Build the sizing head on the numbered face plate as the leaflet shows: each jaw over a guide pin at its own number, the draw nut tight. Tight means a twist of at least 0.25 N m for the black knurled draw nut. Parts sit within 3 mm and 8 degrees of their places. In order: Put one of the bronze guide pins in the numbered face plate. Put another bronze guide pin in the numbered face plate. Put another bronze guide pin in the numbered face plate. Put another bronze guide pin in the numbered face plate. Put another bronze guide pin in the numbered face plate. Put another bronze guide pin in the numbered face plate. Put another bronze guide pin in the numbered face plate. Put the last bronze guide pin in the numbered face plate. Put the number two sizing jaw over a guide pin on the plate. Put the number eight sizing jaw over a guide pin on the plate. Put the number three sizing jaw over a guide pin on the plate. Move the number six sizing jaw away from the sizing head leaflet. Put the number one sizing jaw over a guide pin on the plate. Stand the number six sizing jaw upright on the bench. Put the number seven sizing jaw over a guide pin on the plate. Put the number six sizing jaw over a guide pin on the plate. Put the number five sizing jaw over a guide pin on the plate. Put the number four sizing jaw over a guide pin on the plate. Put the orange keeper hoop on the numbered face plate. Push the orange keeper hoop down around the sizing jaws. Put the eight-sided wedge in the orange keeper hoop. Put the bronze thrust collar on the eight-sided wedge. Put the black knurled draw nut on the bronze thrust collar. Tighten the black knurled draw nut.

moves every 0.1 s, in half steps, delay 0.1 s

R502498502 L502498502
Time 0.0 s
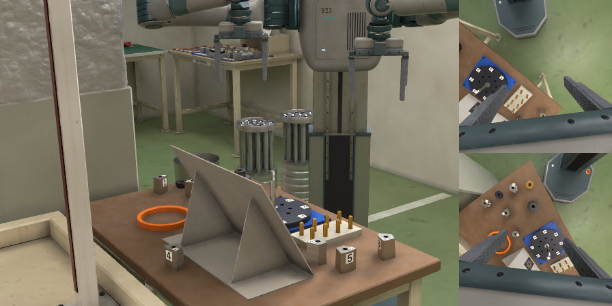C516 R509586746500600500599500488128e439535791 L604597708500600500599500488128e689526712

B501501497
B504505489
B508509479
B513514468
B517518458
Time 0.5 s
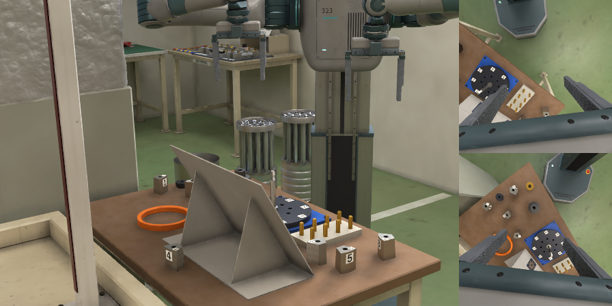C516 R506586748500600500598500482128e440535797 L600596705500600500598500482128e685526704

B521521449
B524524442
B527527434
B530529428
B532531424
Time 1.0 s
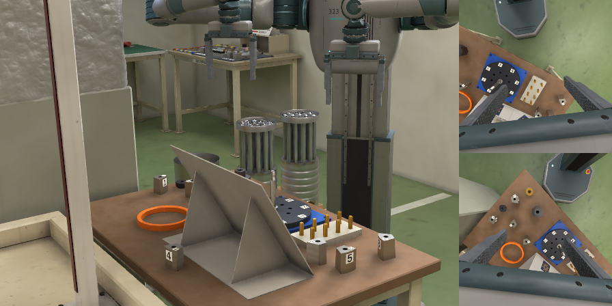C516 R498586757500600500590500457128e445535819 L577597691500600500590500457128e662526672

B533532422
R504498500 L504500500 B533532420
B533532420
B532531422
B530530426
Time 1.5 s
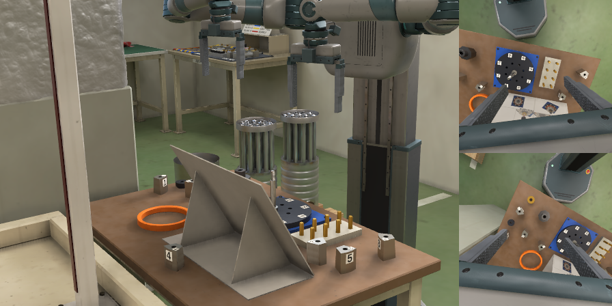C516 R493586768500600500576500435128e460535845 L551597684500600500576500435128e624526641

B528528431
B526526436
B523523443
B519520452
B516516462
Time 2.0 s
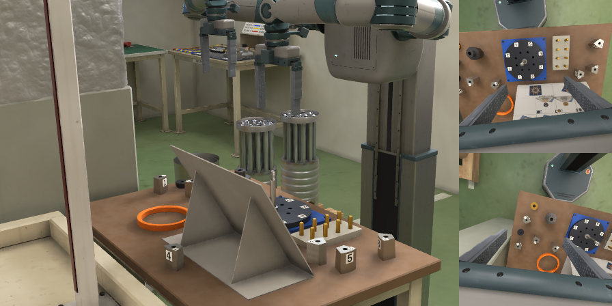C516 R490586780500600500558500418128e476535861 L527597684500600500558500418128e589526625

B512512472
B507508482
hold
hold
hold
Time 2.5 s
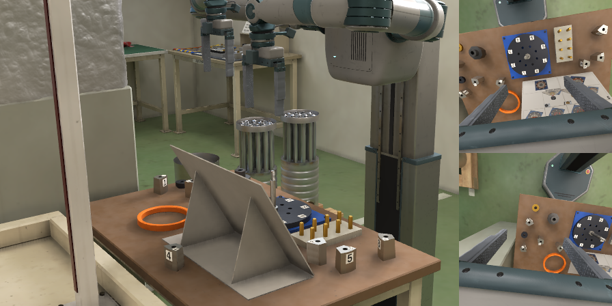C516 R490586782500600500554500416128e480535865 L523597685500600500554500416128e580526622

hold
hold
hold
hold
hold
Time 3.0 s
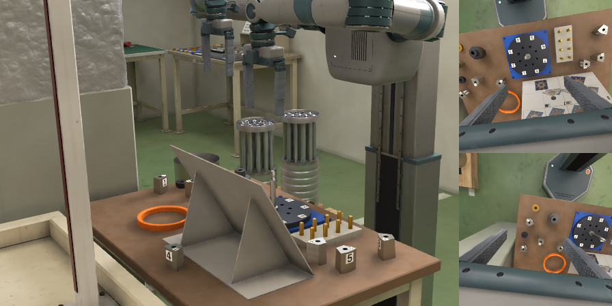C516 R490586782500600500554500416128e480535865 L522597684500600500554500416128e580526622

hold
hold
hold
hold
R495526488 L511522489
R487556475500498500500 L519548479
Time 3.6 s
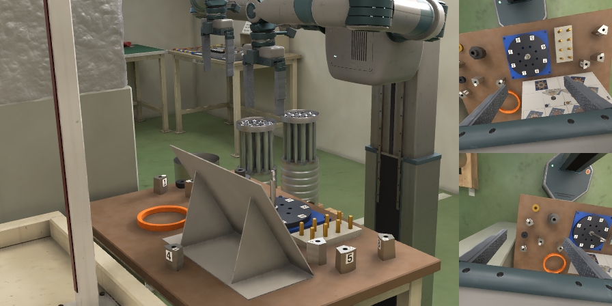C516 R490587782500600500554500416128e480535864 L523597684500600500554500416128e580526622

R478590461500496500500 L530578466
R469610452 L536596456
R465624448500496502500 L540608452
R465628446500496502500e477554453 L542612452
R465630448500496502500 L544614452
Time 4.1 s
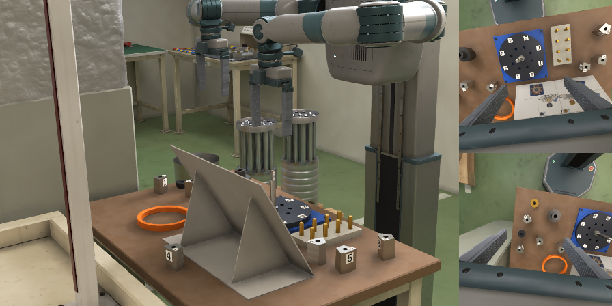C516 R484606774501600500556500417128e476545857 L528614677500600500554500416128e588539616

R463630448498496502460 L544614452500500500460e549562477
R463630446498496502460 L541614450500500502460e551556479
R463632446498496502460 L542614452500500502460
R465634448500496502470 L544618452500500500460
R463632446498496502500 L542614452500500500460
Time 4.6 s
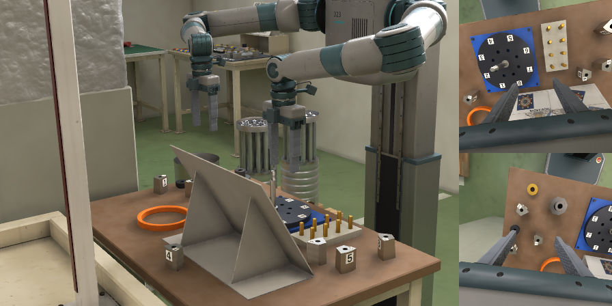C516 R476633763501600501558500419068e473557845 L536638667500600500554500416065e599551612

R463630448498496502500 L540612452500500500478
R463626448498496502500 L540608454
R470610456498496502500 L534592460498500502500
R476588465498496502500 L528574468
R485554477 L517544481
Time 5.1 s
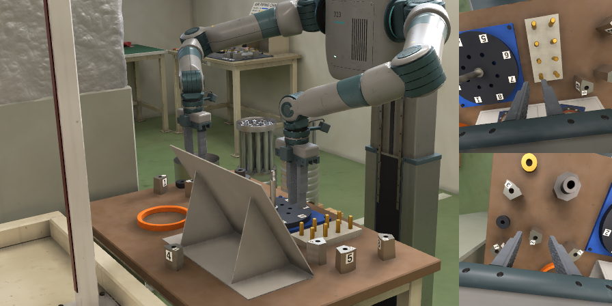C516 R469659752501600501561500420060e472570833 L544660658500600500554500416028e608562610

L510522491
hold
hold
hold
hold
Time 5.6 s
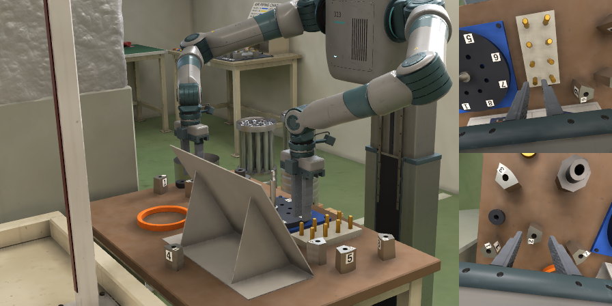C516 R467664750500600500561500421060e472571832 L545665656500600500554500416028e609564610

hold
L502496502
R504496502
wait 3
L502516502
L502532502
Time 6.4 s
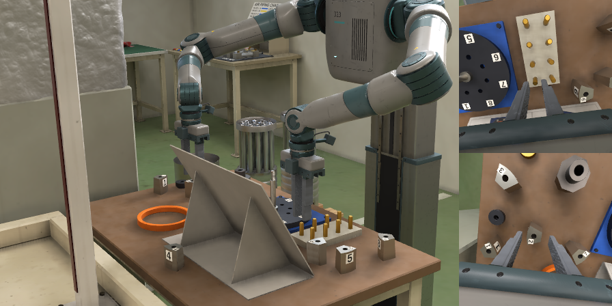C516 R468663750500600500561500421060e472571832 L545665656500600500554500416028e609564610

L502546502
L502544502e488522509
L502532502e490514507
hold
hold
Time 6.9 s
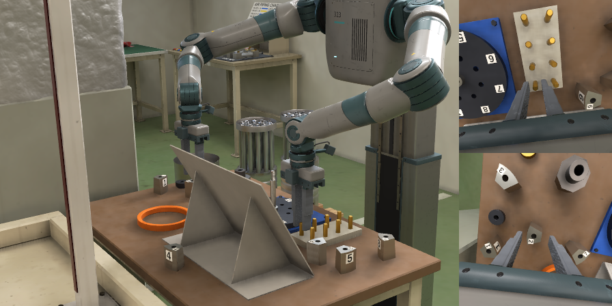C516 R468663750500600500561500421060e472571832 L545673656500600500554500416028e607568612

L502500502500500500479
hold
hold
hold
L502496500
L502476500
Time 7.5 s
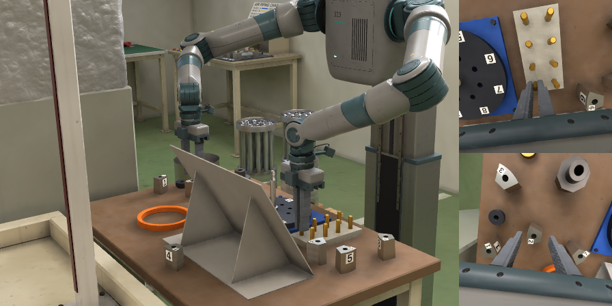C516 R468663750500600500561500421060e472571832 L545673656500600500554500416011e607568612

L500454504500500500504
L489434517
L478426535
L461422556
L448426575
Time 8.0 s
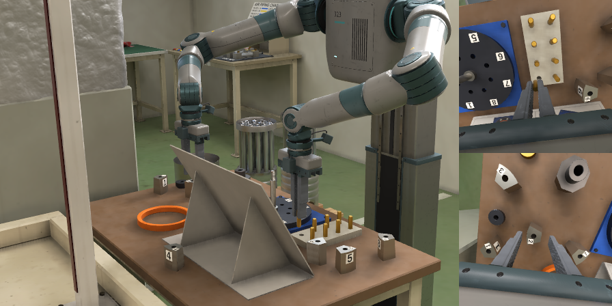C516 R468663750500600500561500421060e472571832 L541660662500600500554500416011e604563611

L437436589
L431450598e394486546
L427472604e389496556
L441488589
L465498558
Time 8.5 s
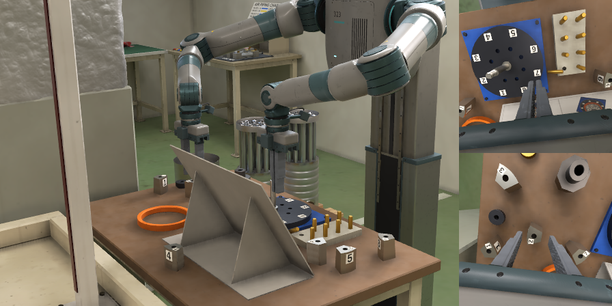C516 R468664750500600500561500421060e472571832 L528652679500600500554500416005e584560620

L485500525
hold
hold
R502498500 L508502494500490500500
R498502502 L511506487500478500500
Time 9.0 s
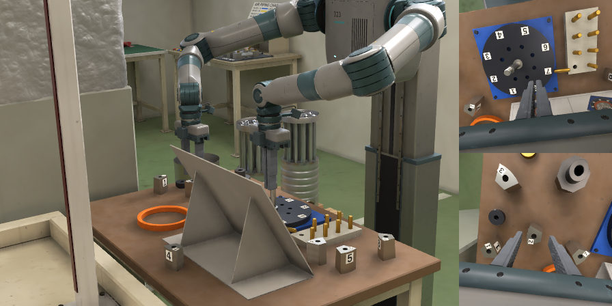C516 R468663750500600500561500421060e472571832 L526652682500600500555500417005e581561622

L515510481500464500500
L519514475500456500500
L521514473504452498500
L523514475508452494500
L523514479513454489500
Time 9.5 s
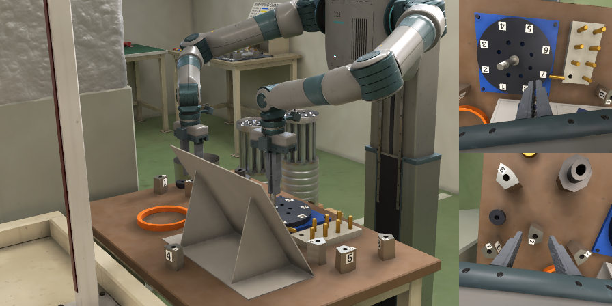C516 R467664750500600500561500421060e472571832 L529655678502600502577500436005e587564620

L521514481519456487500
L519512483525458487500
L519512487529460486527
L517510489531462486500
L518510491533464488500
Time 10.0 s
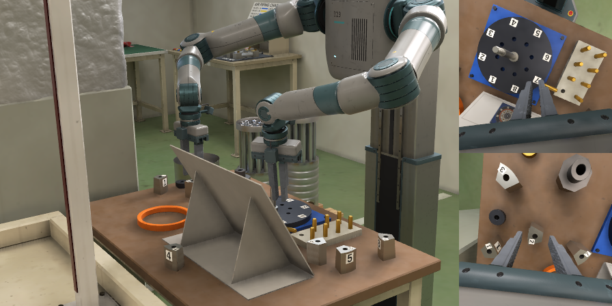C516 R467664750500600500561500421060e472571832 L533658675509598520592500462032e596568616

L516508491533466488500
L516508491536464490500
L514508491536464492500
L511508489536464494500
L509506489536464498500
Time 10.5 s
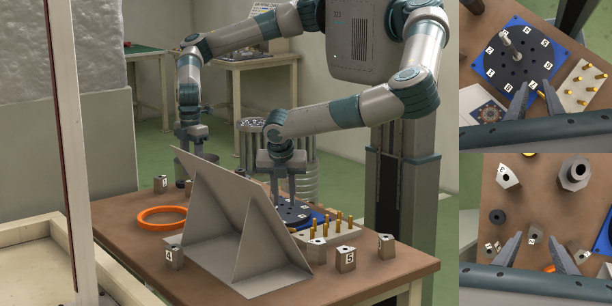C516 R467664750500600500561500421060e472571832 L535660673507589546599500486032e607574614

L509508487534462500500
L511508485532460500500
L509510483530458502500
L509512479524456503500
R502498502 L509514476516454503500e572512494
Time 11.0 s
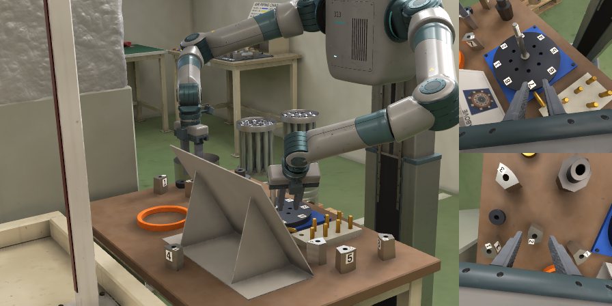C516 R467664750500600500561500421060e472571832 L537662669491576564599500514032e622580612

L511516473510452503500e572504492
L511516473504452502500
L511516475502456502500
L507512480500466500500
L505508488500478500500
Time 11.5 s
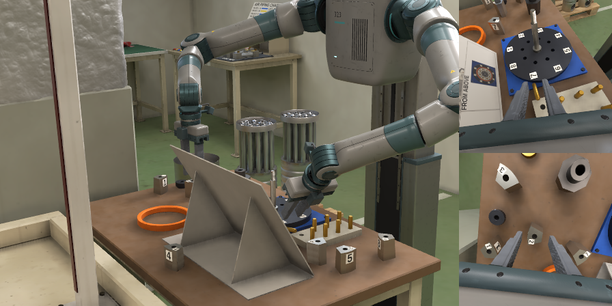C516 R467664750500600500561500421060e472572832 L539666664470573561590500544032e635580611

hold
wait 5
L502498502
hold
hold
L500504504496496498500
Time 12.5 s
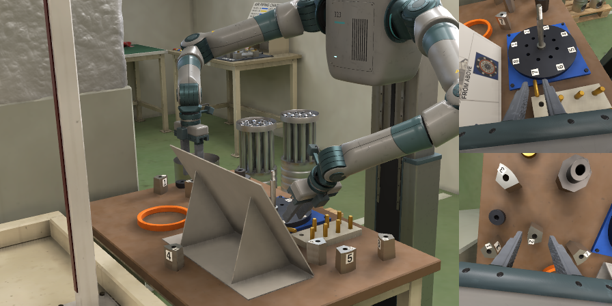C516 R467664750500600500561500421060e472572832 L539666663467573559588500548032e637580611

L498512506492492496500
L498526506492492496500
L498536506494494496500
L500542504
L500542502
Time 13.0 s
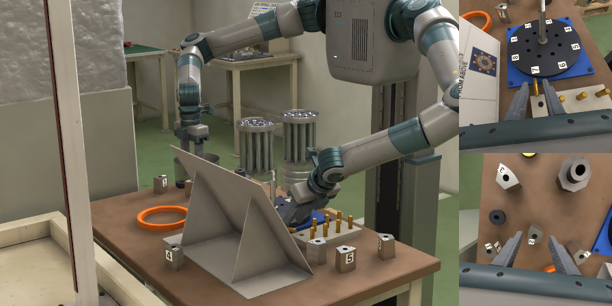C516 R467664750500600500561500421060e472572832 L539672664467577555586500552032e635581611

L500530502
hold
hold
L502500500498500500475
hold
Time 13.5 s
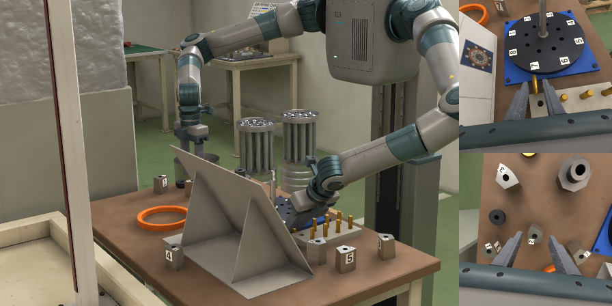C516 R467664750500600500561500421060e472572832 L538676664467577555585500552031e634583612

hold
hold
L502494502
L502474502
L498448506500500500504
L487428519500506500500
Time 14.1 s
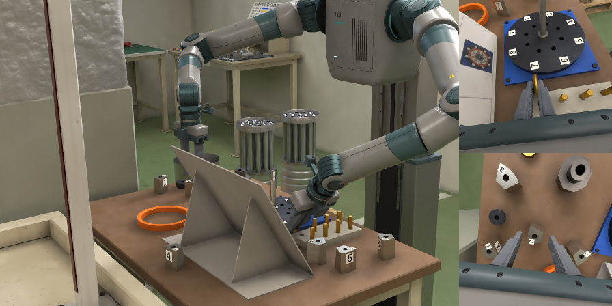C516 R467664750500600500561500421060e472572832 L538673664467577554585500552011e635582612

L476418535498512500500
L468424546492516494500e437462491
L466436548481516489500
L468450544471516484500
L474462535461514482500
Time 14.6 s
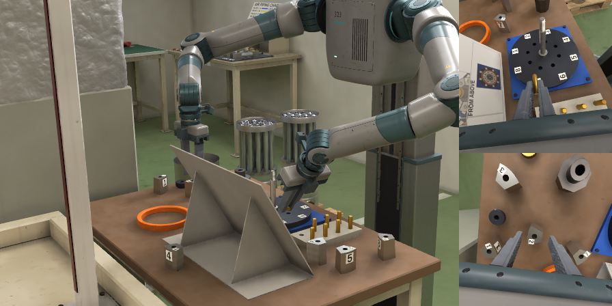C516 R467664750500600500561500421060e472572832 L533660671474581552589500545011e624574610

L478470529457512480500
L479476523455512482500
L481480519455510482500
L483484517453510482500
L483486515453510482500
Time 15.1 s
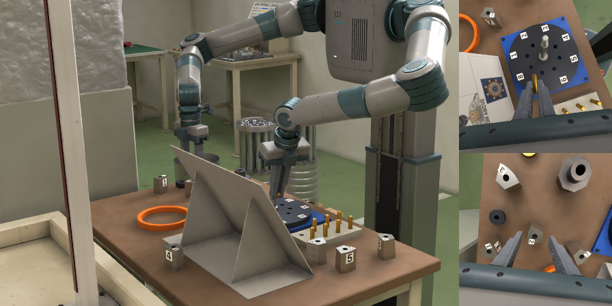C516 R467664750500600500561500421060e472571832 L528655677491597524593500536011e601566613

L483488515453510482500
L483492515453510484500
L485494515453510484500
L485496515451510487500
L485496513451510487500
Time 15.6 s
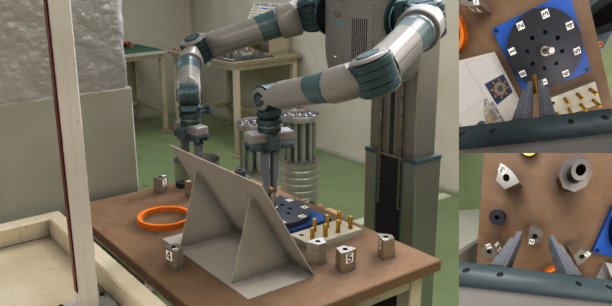C516 R467664750500600500561500421060e472571832 L524653680503600492596500529011e577561625

L485500513451510487500
L485502515453510488500
L483506515453510488500e401496603
L483508519453512490500e408502609
L483512523453514490500e414512617
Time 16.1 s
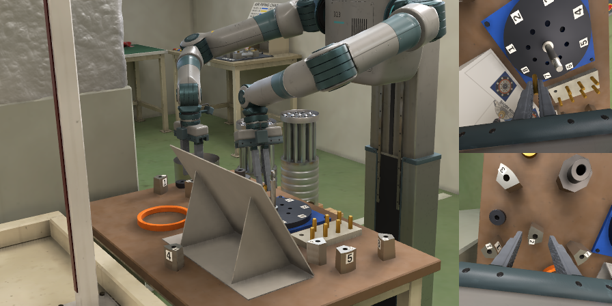C516 R467664751500600500561500421060e472571832 L521654682510592462597500523011e556560645

L484518529456516492500e426526618
L484528541464518496500
L485536553474522497500
L489540559484524499500
L493540558494522500500
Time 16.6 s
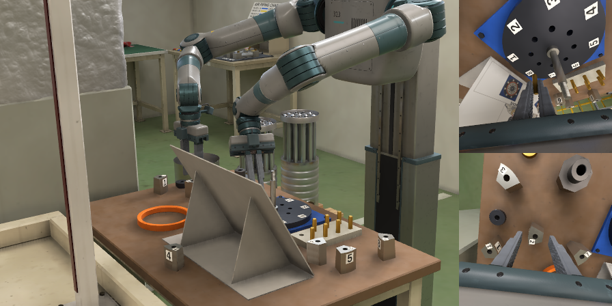C516 R467664751500600500561500421060e472571832 L517661691506578437600500509011e544567667

L498528542498516502500
hold
hold
hold
hold
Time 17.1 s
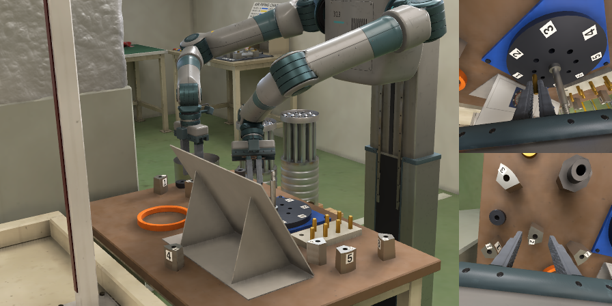C516 R467664751500600500561500421060e472571832 L516665696501577436600500502011e542569672

hold
hold
L502498498
hold
L504498496
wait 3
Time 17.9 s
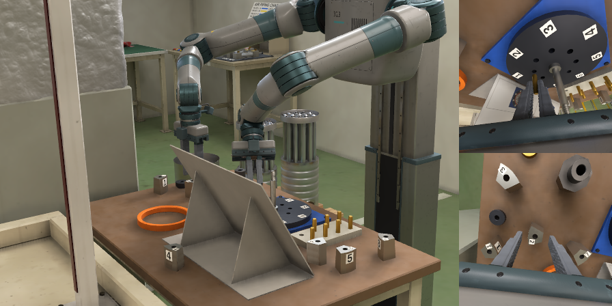C516 R467664751500600500561500421060e472571832 L516665696501577436600500503011e543569671

L502498500
L502500500
L502506500
L502514500
L502520500
L502520500
L504516502
